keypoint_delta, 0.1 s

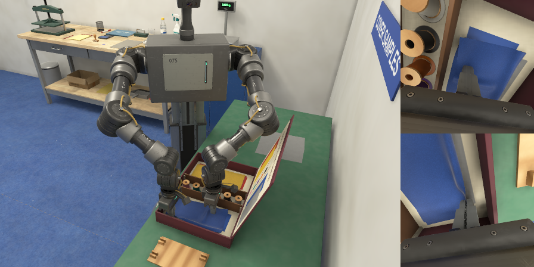R -114 929 786, 1 100 0, -40 0 -92, 2. L 59 932 808, 3 100 -1, -32 0 -95, 0. Base. Camera 1752, 0 56 83, 100 0 0

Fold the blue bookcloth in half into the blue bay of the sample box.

R500500500506500513494500486 L500501500500500501500500501 B500500500
